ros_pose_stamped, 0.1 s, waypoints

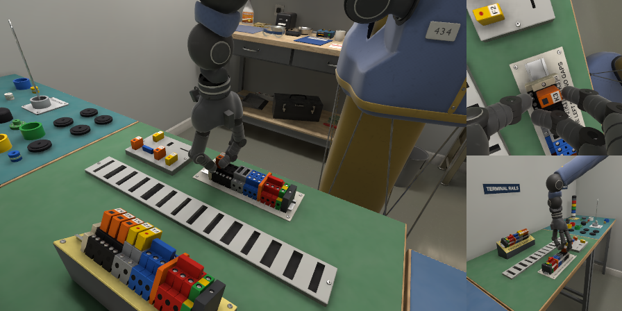R 496 -546 65, -17 5 -98, -75 65 16, 19, tips 0 -28 176, 15 33 179, -15 -6 165. Camera 983 -429 418, -81 -15 -56, -21 98 5
pose: {position: {x: 0.4961, y: -0.5459, z: 0.0650}, orientation: {x: 0.417, y: -0.905, z: -0.059, w: 0.067}}
gripper: {position: 0.0190}
thumb: {thumb_x: 0.0000, thumb_y: -0.0280, thumb_z: 0.1763}
index: {index_x: 0.0152, index_y: 0.0331, index_z: 0.1786}
middle: {middle_x: -0.0152, middle_y: -0.0061, middle_z: 0.1654}

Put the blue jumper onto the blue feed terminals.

pose: {position: {x: 0.4952, y: -0.5463, z: 0.0761}, orientation: {x: 0.416, y: -0.905, z: -0.056, w: 0.063}}
gripper: {position: 0.0204}
thumb: {thumb_x: 0.0000, thumb_y: -0.0240, thumb_z: 0.1772}
index: {index_x: 0.0152, index_y: 0.0231, index_z: 0.1786}
middle: {middle_x: -0.0152, middle_y: 0.0179, middle_z: 0.1784}
